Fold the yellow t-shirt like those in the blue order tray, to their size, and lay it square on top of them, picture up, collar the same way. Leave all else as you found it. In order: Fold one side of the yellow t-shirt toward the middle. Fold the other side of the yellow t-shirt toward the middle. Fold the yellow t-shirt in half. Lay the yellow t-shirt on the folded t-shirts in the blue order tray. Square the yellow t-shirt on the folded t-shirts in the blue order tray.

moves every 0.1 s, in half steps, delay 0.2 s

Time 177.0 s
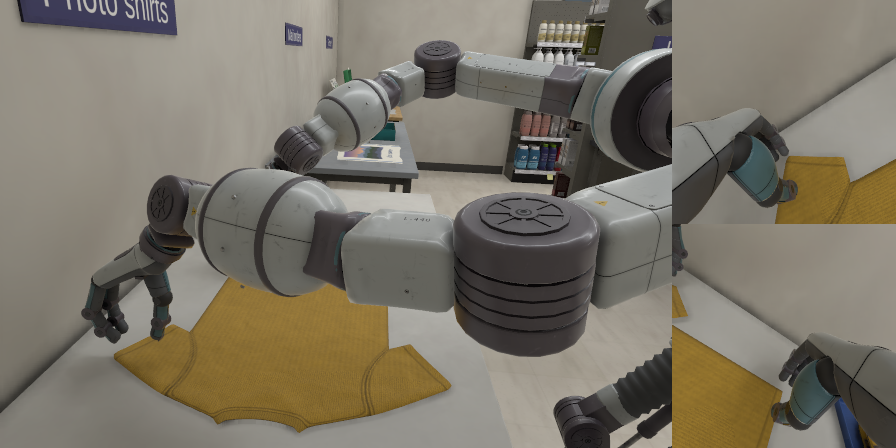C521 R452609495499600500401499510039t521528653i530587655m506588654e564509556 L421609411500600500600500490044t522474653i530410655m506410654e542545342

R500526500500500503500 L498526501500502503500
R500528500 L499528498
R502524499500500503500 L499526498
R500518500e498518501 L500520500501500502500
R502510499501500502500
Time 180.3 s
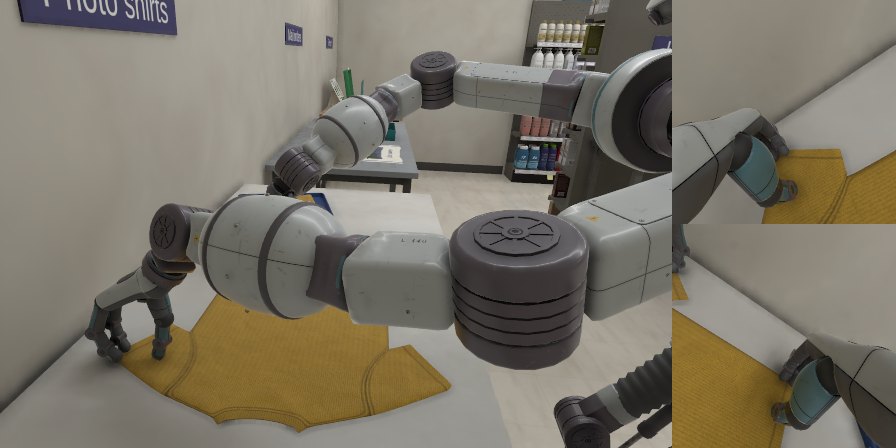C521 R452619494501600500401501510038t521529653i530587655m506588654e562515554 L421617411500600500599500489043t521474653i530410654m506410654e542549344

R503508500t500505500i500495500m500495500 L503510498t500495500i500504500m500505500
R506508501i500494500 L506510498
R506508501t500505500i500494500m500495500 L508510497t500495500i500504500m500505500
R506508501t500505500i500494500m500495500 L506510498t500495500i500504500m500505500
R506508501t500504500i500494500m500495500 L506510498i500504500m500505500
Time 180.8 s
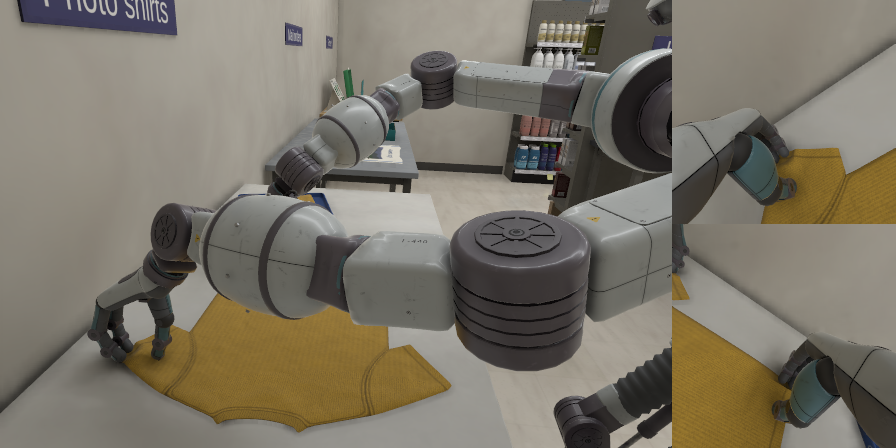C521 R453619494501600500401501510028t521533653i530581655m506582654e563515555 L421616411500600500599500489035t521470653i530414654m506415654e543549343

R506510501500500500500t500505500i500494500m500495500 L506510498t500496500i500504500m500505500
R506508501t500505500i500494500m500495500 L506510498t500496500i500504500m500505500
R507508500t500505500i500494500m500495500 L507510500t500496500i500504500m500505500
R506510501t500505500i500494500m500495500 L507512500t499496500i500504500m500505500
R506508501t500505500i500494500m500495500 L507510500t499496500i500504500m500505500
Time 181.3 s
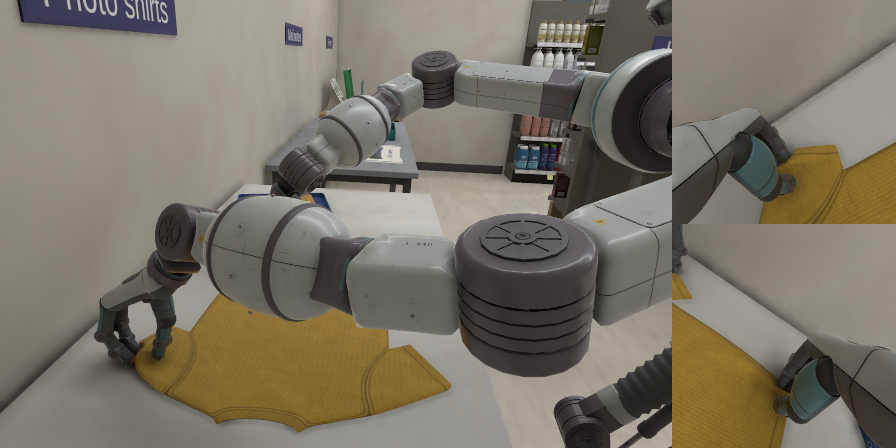C521 R455618494501600500401501510013t521540653i530572655m506575654e563514556 L423616411500600500599500490022t522463653i529420654m506422654e543549342

R506508501t500505500i500494500m500495500 L506510498t500496500i500504500m500505500
R506508501t500505500i500493500m500495500 L506512498t500496500i500504500m500505500
Rt500505500i500493499m500495500 L506512498t500496500i500504500m500505500
Rt500506500m500495500 L506510498t500496500i500504500m500505500
Rt500505500i500497499m500495500 Lt500496500i500504500m500505500
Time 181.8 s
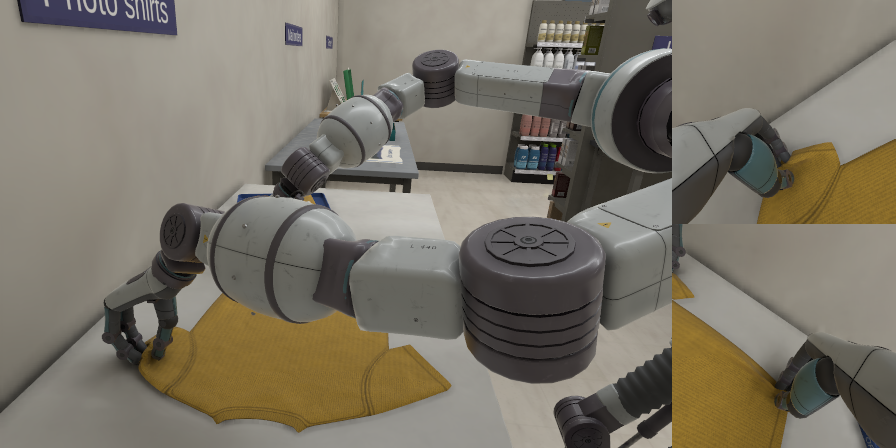C521 R456618494500600500401500510001t521545654i530566656m506567655e564514557 L425617411500600500599500489007t522456653i529426654m506430655e544550340

Rt500502499m500494500 Lt500496500i500504500m500505500
Rt501513496i500489496m500496498 L500512500t499496500i500504500m500505500
Rt502524491i499481493m500493495 Lt499496500i500504501m500505500
Rt504535486i498475490m501490494 L500510500t500495500i501504501m500504500
Rt503536485i498475489 Lt500494499i501505500
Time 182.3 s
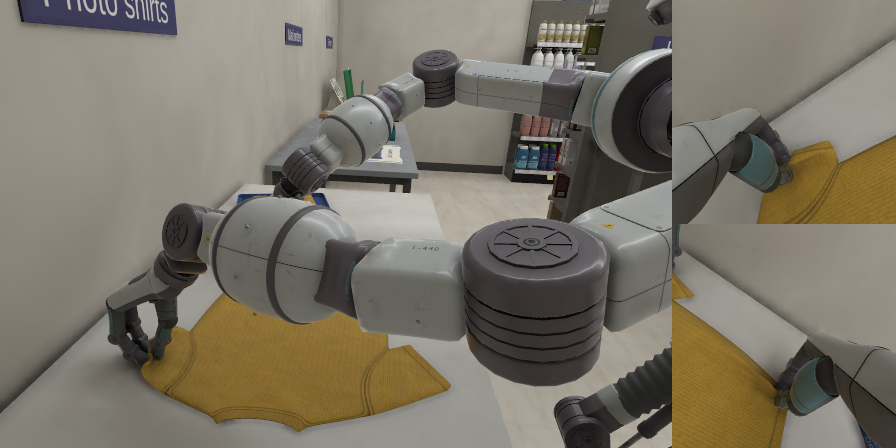C521 R456618494501600500401501510000t522545654i530565656m506564655e564514557 L425616411500600500599500489000t521453654i529431655m506436655e544550340

Lt500498499i500507499m500503499
Rt503536485 Lt501488496i499508497m500505497
Lt502476492i499515494m501509496
Lt504465486i499520490m501512494
Li499521490
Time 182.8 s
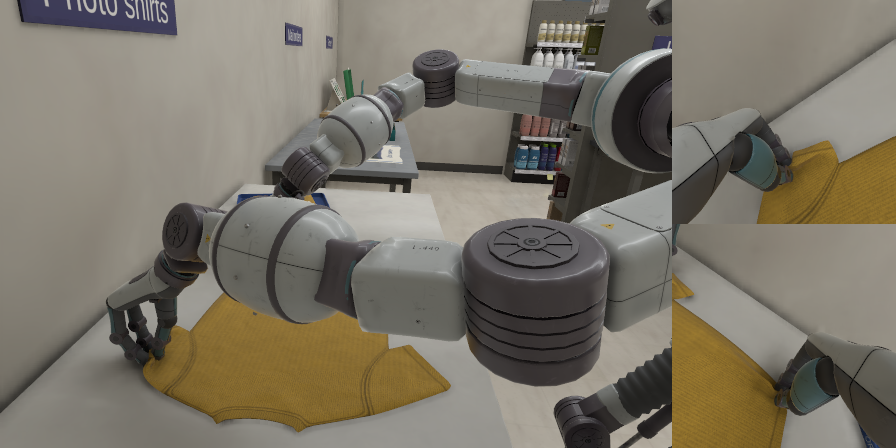C521 R456618494501600500401501510000t522546654i530564655m506562654e564514557 L425616411500600500599500489000t521453654i530434655m506438655e544550340

L499512498t504466485i499522490
hold
hold
hold
hold
R500504500501500504500 L508496497500498503500
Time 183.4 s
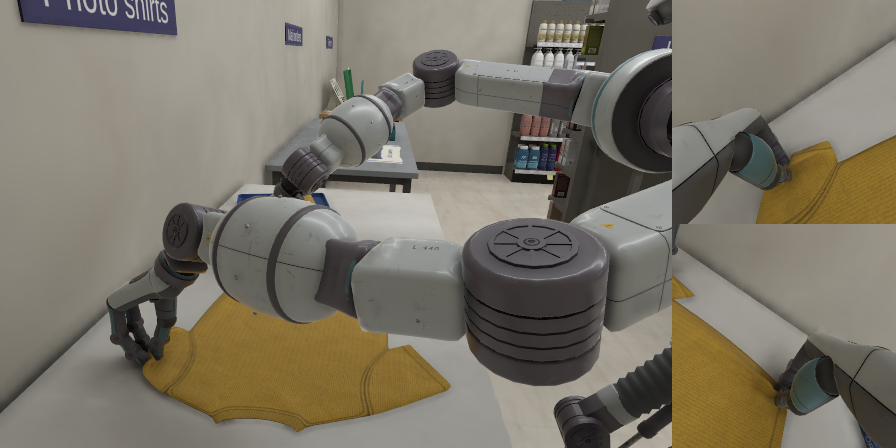C521 R456618494501600500401501510000t522546654i530564655m506562654e564514557 L425616411500600500599500489000t520452654i525433655m505438655e544550340

R500500500502500509500 L515480496499498506500
R503496500502500509500 L522468496500500507500
R506492501500500510500 L523462497500500507500
R507490500500500510500 L528466497500500507500
R507490500502500509500 L529468498500500507500
R507490500502500509500 L530472497500500507500
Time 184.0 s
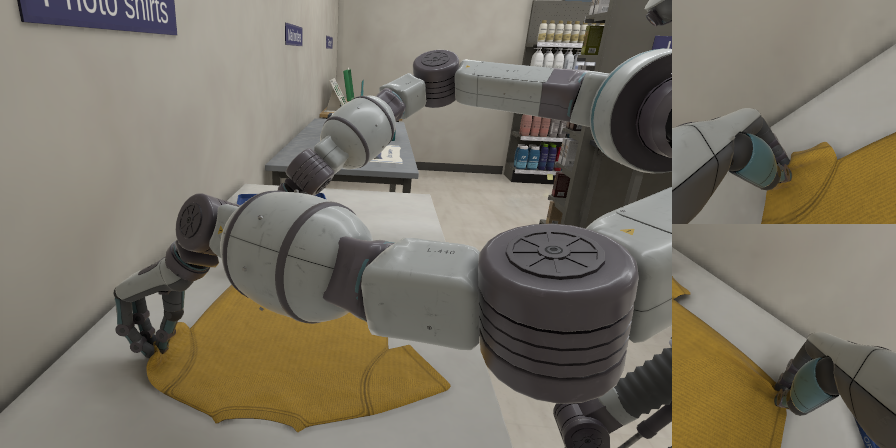C521 R457617494494600500401494510000t522546654i530564655m506562654e566514560 L429610410495600500599505490000t520452654i525433655m505438655e548548331

R509490498502500509500 L530474497500500507500e518488464
R512492499500500507500 L533476497502500509500e518488464
R512492499500500507500 L533474497502500509500
R513494500500500507500 L535476496502500506500
R514494499502500509500 L535476496502500506500
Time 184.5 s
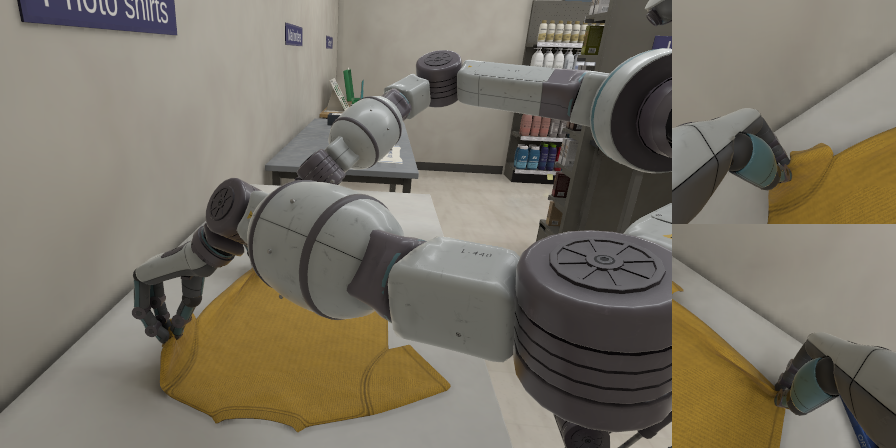C521 R459614494486599501401486510000t522546654i530564655m506562654e569514563 L438602409486599501599514490000t520452654i525433655m505438655e552546322

R514496499502500509500 L538478497500500507500
R514496499502500509500 L542480496500500507500
R514498499500500507500 L545482496500500507500
R516498498499500508500 L545482496500500507500
R516500498499500508500 L548484496500500507500e525494466
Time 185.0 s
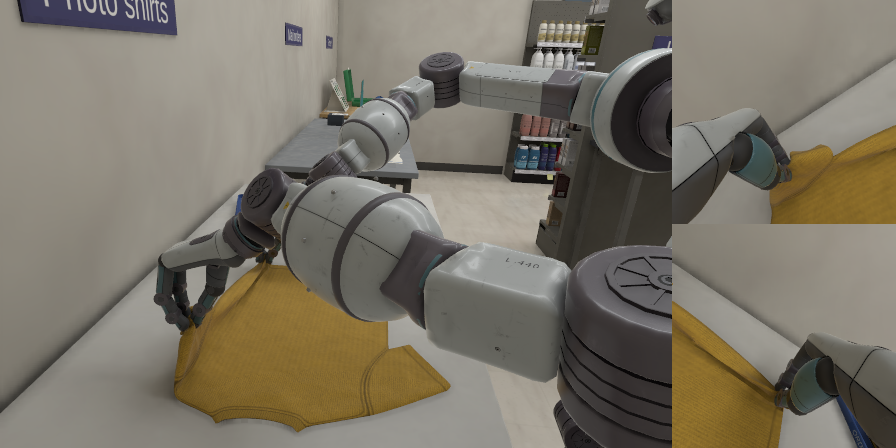C521 R462613494480598503403480510000t522546654i530564655m506562654e571516566 L446597408480598502598520491000t520452654i525433655m505438655e558546313

R514500499500500507500 L546486495500500507500
R510500500501500504500 L532492496
hold
hold
hold
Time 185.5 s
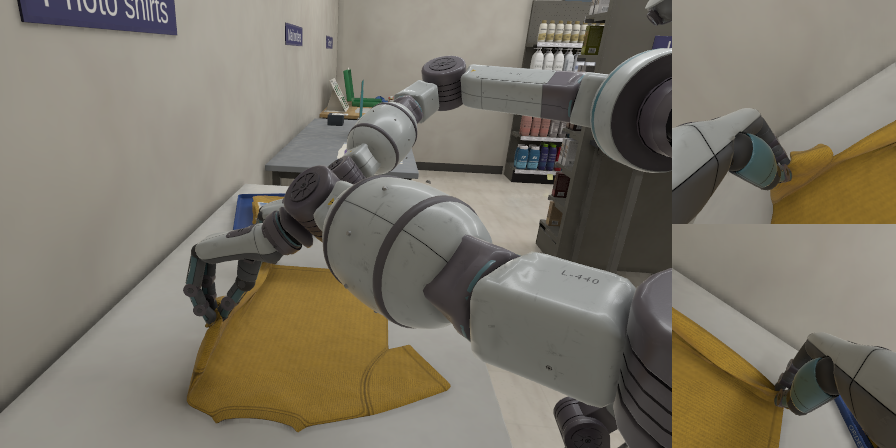C521 R465613493474597503404474510000t522546654i530564655m506562654e573517569 L456593407474597502596526491000t520452654i525433655m505438655e563546307

hold
L500500500
hold
hold
hold
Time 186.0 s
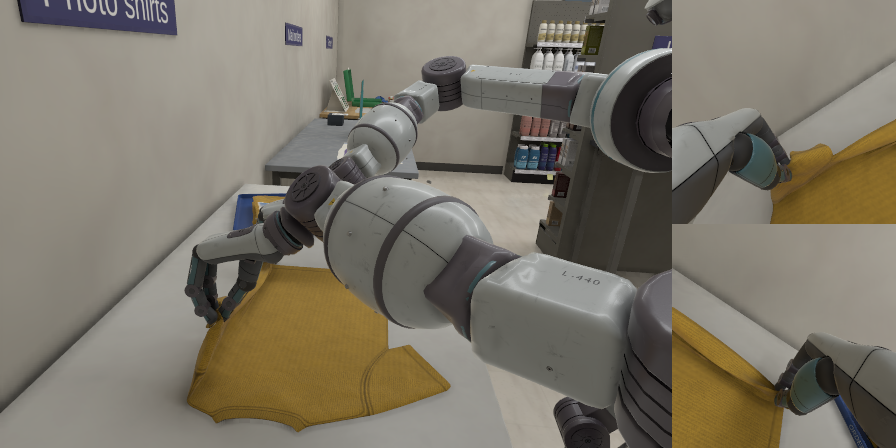C521 R465613493474597503404474510000t522546654i530564655m506562654e573517569 L456594407475597502596525491000t520452654i525433655m505438655e562546308

R506500501501500504500 L520502497501502504500
R513500500500500507500 L539502495502502509500
R519500498502500509500 L551506494502502509500
R519500498502500509500 L549506495502500509500e528508471
R514504499502500509500 L546514495500500507500e526508475
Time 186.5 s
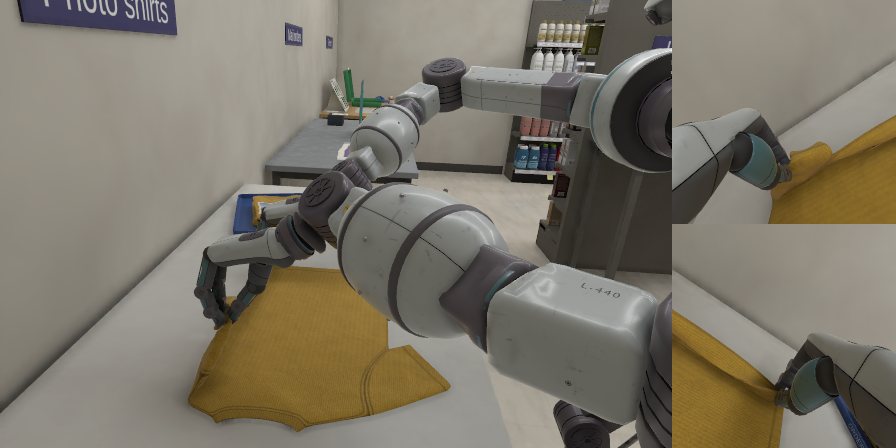C521 R467612493471596503405470510000t522546654i530564655m506562654e575519570 L462594406471596503595530490000t520452654i525433655m505438655e566547304

R514506499500500507500 L543518497500500507500e524512479
R512502499502500509500 L540518497500500507500e526514478
R514502499502500509500 L540520497502500509500e524514482
R512502499502500509500 L539522495502500509500
R512504499499500508500e502498503 L535522496500500507500
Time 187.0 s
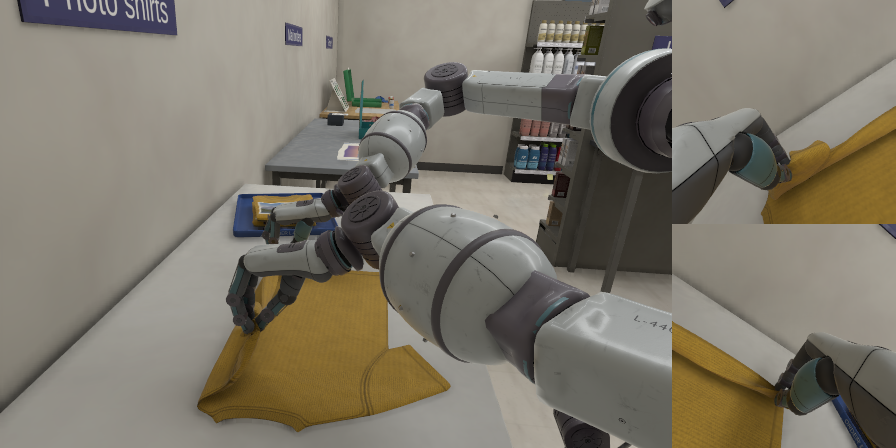C521 R470613493464593504407463509000t522546654i530564655m506562654e577522573 L473598405464593504593536490000t520452654i525433655m505438655e573550298

R512506499500500507500e499494498 L530524497500500507500
R510506500502500509500e499496498 L528524497499500508500
R507504500502500509500e500502500 L526526498499500508500
R509508498500500507500 L524530499500500507500
R506504498500500507500 L517528499502500509500
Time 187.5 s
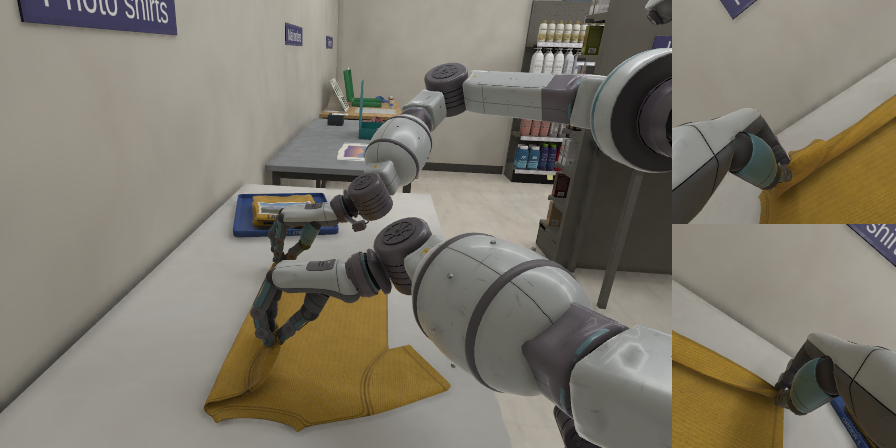C521 R472614493457590505410457509000t522546654i530564655m506562654e577522573 L480604404457590504590543490000t520452654i525433655m505438655e578554295

R504504499502500509500 L513528498502500509500
R504506499502500509500 L510532497502500509500
R503506500500500507500 L507530500500500507500
R501504502499500506500 L503520500
R500502500
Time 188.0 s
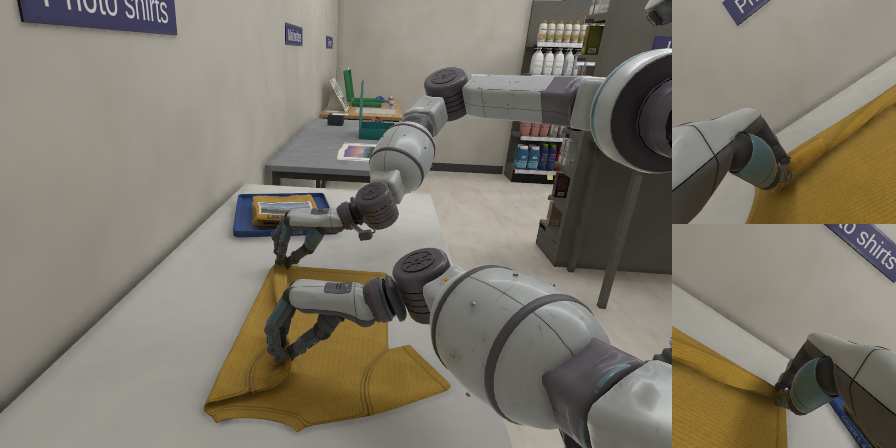C521 R473615492451587505413451509000t522546654i530564655m506562654e578525573 L483611404451587505586549491000t520452654i525433655m505438655e582560294

hold
hold
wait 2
L494502499
L488502501500500497500
L486504501499500496500
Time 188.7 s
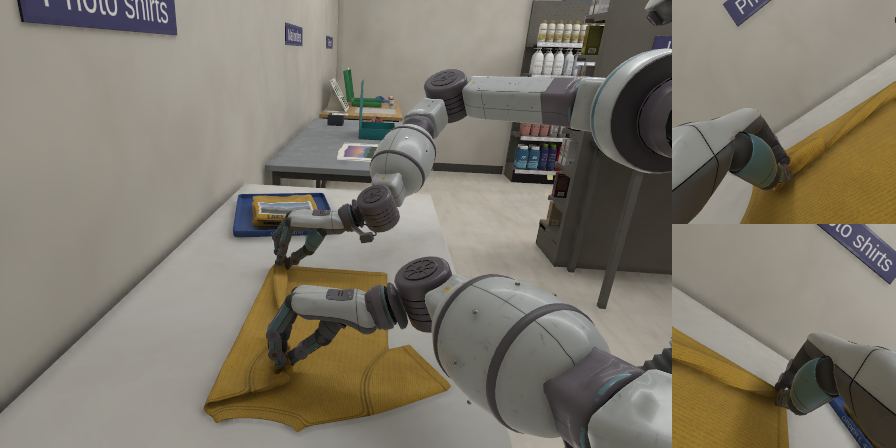C521 R473615492450586505414450509000t522546654i530564655m506562654e578526573 L483612404450587505586550491000t520452654i525433655m505438655e582561294

L487502502499500496500e489492506
L491502502e493490500
hold
hold
hold
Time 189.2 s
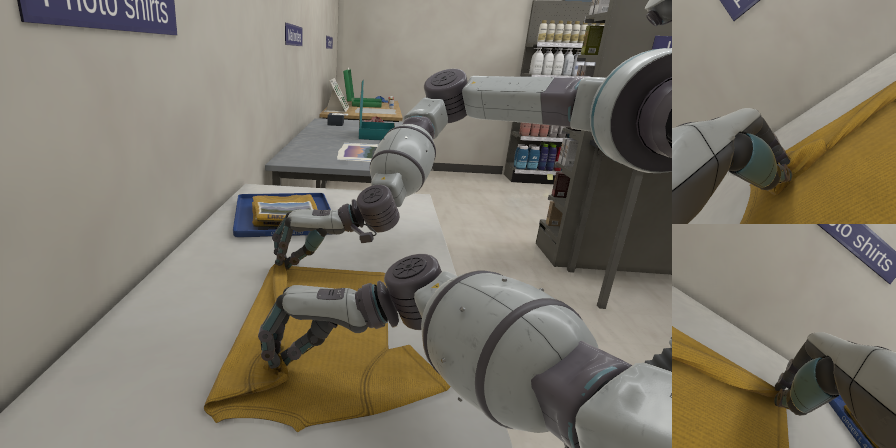C521 R473615493450586505414450509000t522546654i530564655m506562654e578526573 L480613405453588505587548491000t520452654i525433655m505438655e580560295

R506498501500500490500t503534486m500493496 L506500498500500490500t505467486i503522490m502511494
R510498500499500483500t502523491i499487494m500500498 L512500499499500483500t504479491i504513494m501502496
R513494500499500478500t500500497i500507500m500513500 L514496499499500478500t501504498i502492499m500483501
R514498499499500478500t500484499i500514499m500519501 L517500499497500480500t499522500i498479500m499477501
R514498499499500478500t500480500i501521500m500524501 L516498498497500480500t500526501i498477500m500474500
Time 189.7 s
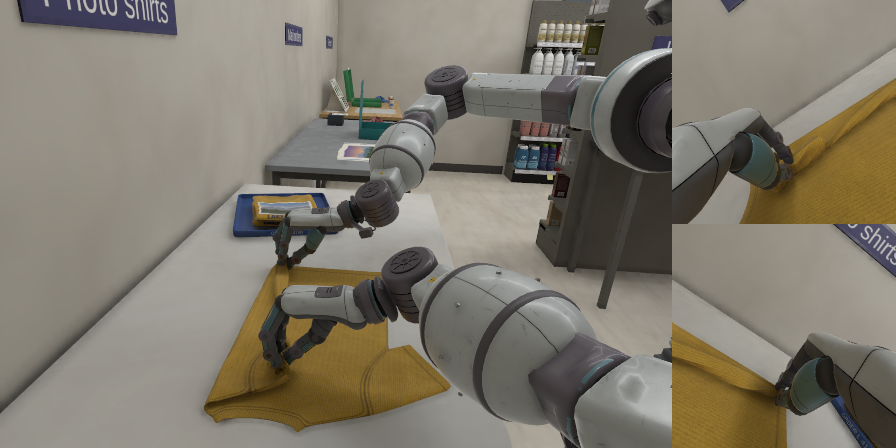C521 R475615492458591505410458509000t521547653i529567656m506565653e578522573 L483613404461592504592539491000t521450653i532433654m506435654e579557295

R514498499497500480500t500481501i501519499 L516500498497500480500i499481500m500485499
R514498499496500478500t500492500i500511499m500508500 L516498498499500478500t500508500i499492500
R514498499497500477500t500498500i500503499 L517498499500500480500
R513498498499500478500t500501500 L517498499498500481500t500499500
R512498499499500478500 L516500498497500480500i500501500e486478505
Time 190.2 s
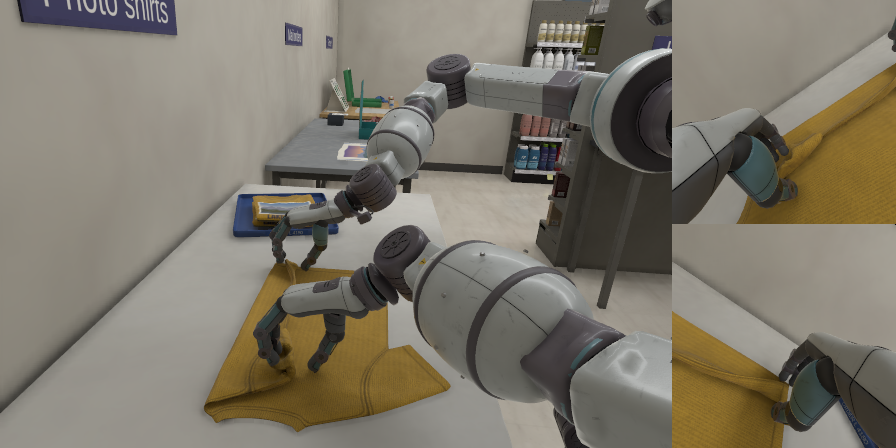C521 R480615492477597502403477510040t521528653i530588654m506588654e577515573 L488613404479598503597521490044t521475653i530409655m506410655e577553295

R512498499499500478500 L514500499497500480500
R513498500499500478500 L514500499499500478500
R514500499499500478500 L516500498499500478500
R513498498499500478500 L516498498497500480500
R513500498497500477500 L516498498498500481500
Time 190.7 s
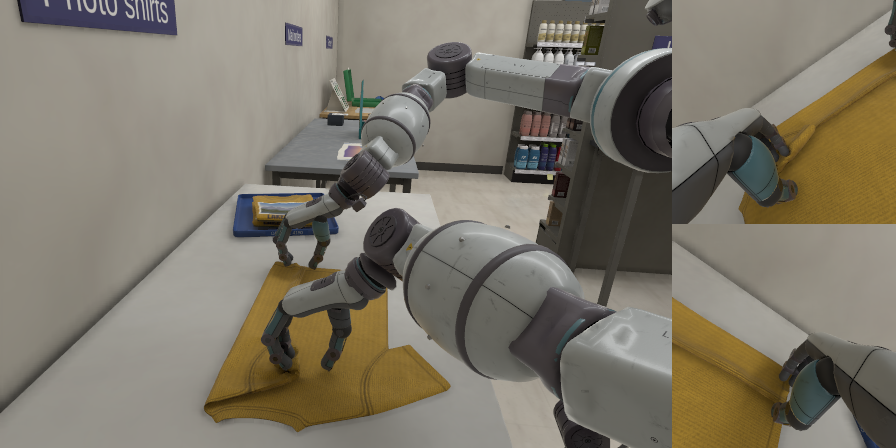C521 R484615492495600501401495510039t521529653i530588654m506588654e576508570 L493613403497600501599503490043t521474654i530410655m506410655e575549296

R514500499497500480500 L516500498498500481500
R516500498498500487500 L516500498
R516498498 L520500500
R517498499 L522500499499500498500
R517500499 L520500497
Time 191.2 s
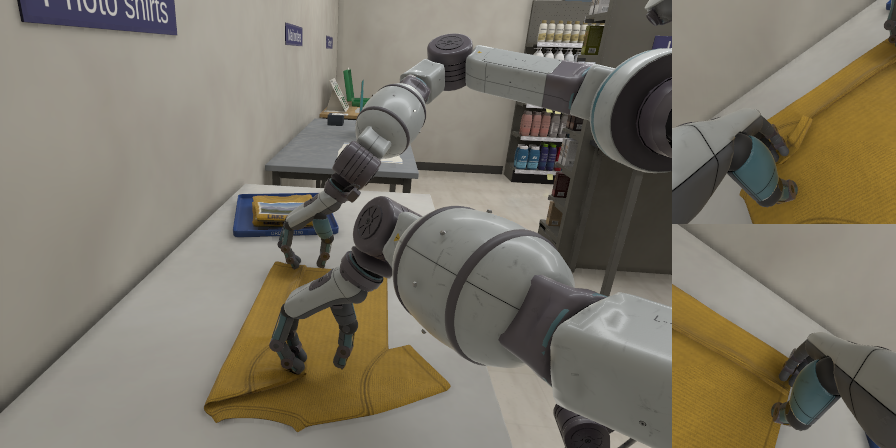C521 R489615491507600499401507510039t521529653i530588654m506588654e575504569 L498613403507600500599493490043t521474654i530410655m506410655e574548297

R519500498 L519500498
R516502498 L519500498
R517500499 L519500498e505492494
R516500498 L519500498
R512500499 L513500500
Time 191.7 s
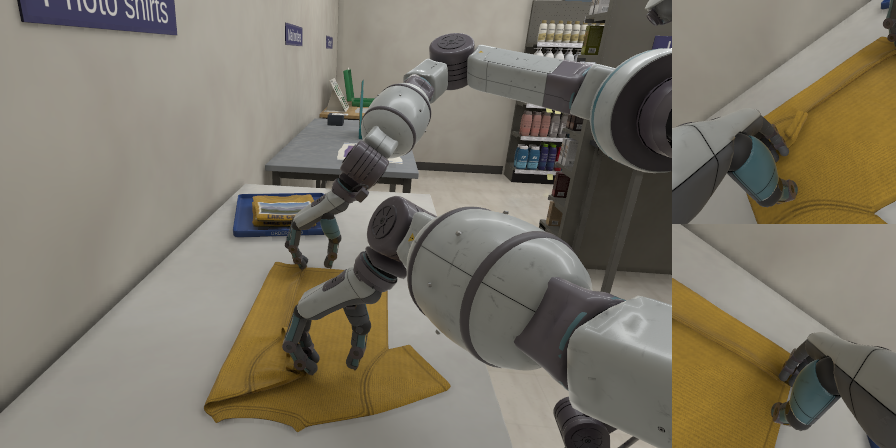C521 R493615491507600499401507510039t521529653i530588654m506588654e577504571 L503613402507600499599493489043t521474654i530410655m506410655e575548295

hold
L500500500
hold
R500500500
L499494498501502502500
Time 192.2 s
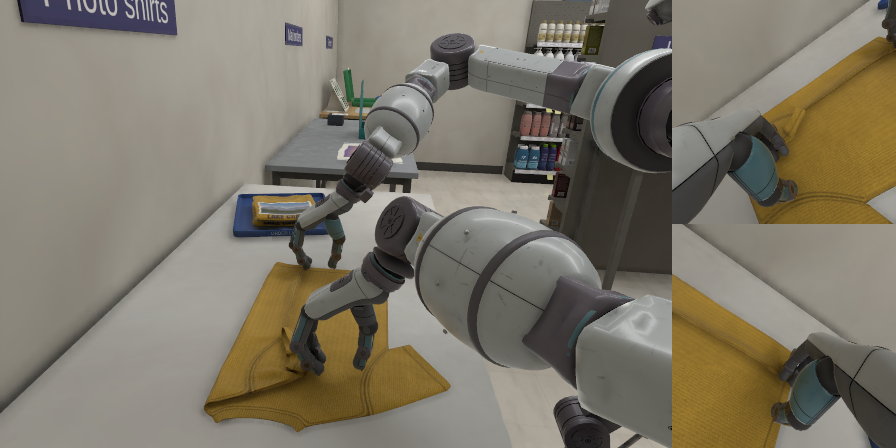C521 R494615491507600499401507510039t521529653i530588654m506588654e577503571 L504613402507600499599493489043t521474654i530410655m506410655e576547294

L497480500502514503500
L493468500502526503500
L488466504502532503500
L484476505504532505500
L474488505504534505500
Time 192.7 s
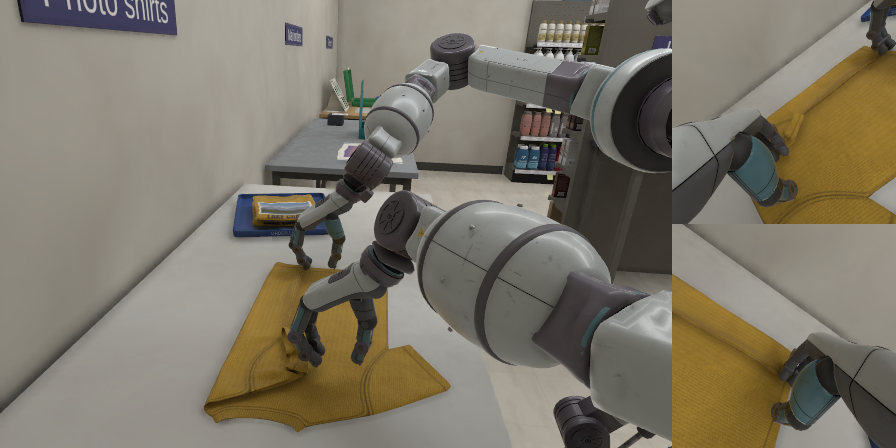C521 R494615491507600499401507510039t521529653i530588654m506588654e578503571 L502607403505600499596495472043t521474654i530410655m506410655e578545292

L466498505502536503500
L457500510501538502500e486488508
L448502512501538502500e480488513
L440498513502538503500
L438500514502538503500
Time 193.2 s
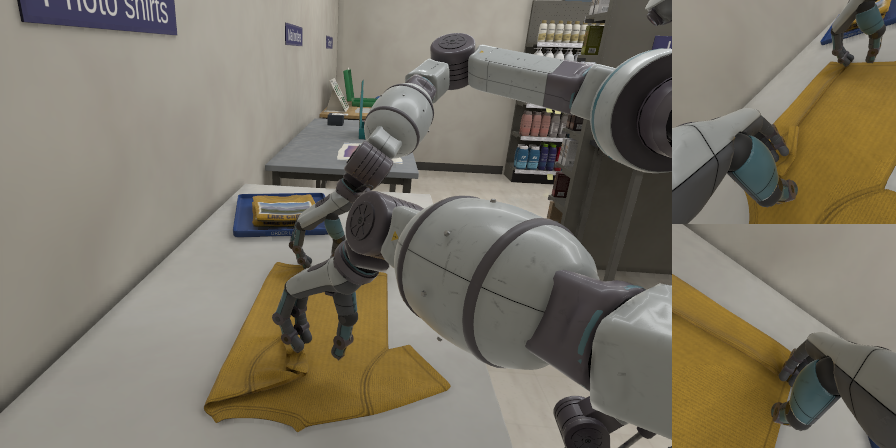C521 R494615491507600499401507510039t521529653i530588654m506588654e577503571 L493607405502600499584498446043t521474654i530410655m506410655e576542293

L441500512501538502500
L447500510501536502500
L456500508501534502500
L468502507501534502500
L478510504501534502500e481506522
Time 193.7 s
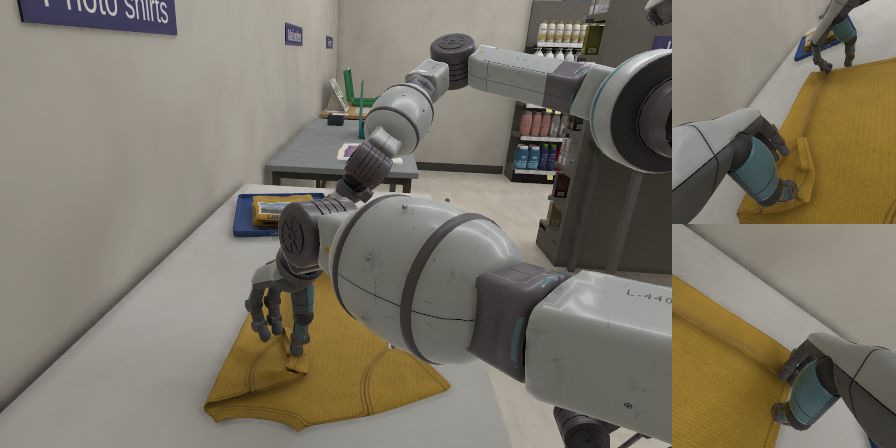C521 R494615491507600499401507510039t521529653i530588654m506588654e577503571 L480606408501600500563499422043t521474654i530410655m506410655e568543300

L486520501500534500500e483508521
L490530500500532500500
L493534500500530500500
L493530500500522500500
L497524500500516500500
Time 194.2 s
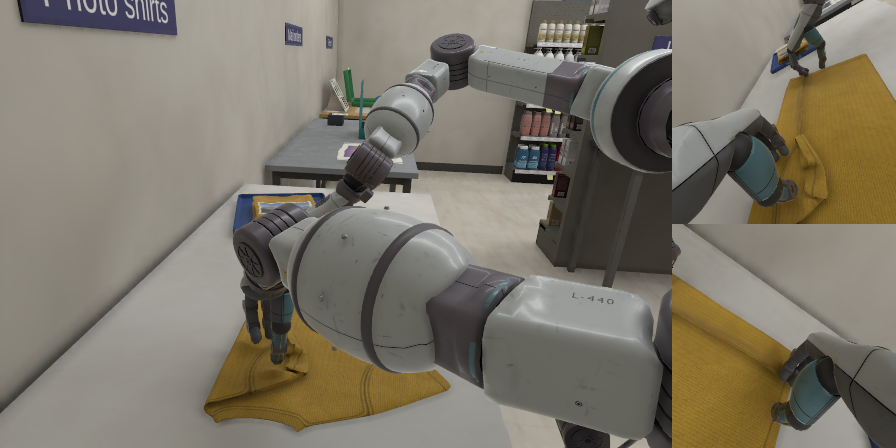C521 R494615491507600499401507510039t521529653i530588654m506588654e578504571 L476612408500600500538500407043t521474654i530410655m506410655e564546306

L504514502
L511504502
L514500499
L517500499
L517500502
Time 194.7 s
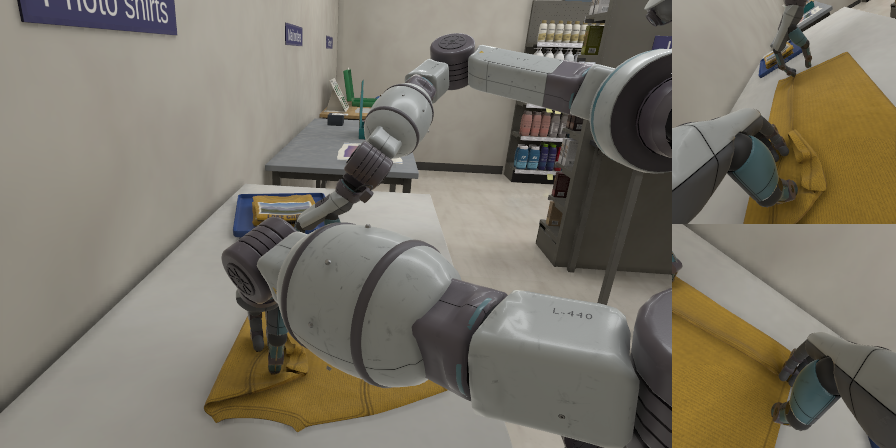C521 R494615491507600499401507510039t521529653i530588654m506588654e578503571 L477615409500600500531500405043t521474654i530410655m506410655e564548306

L518500504
L521502504
L521500501
L522500503
L522500503e507492490
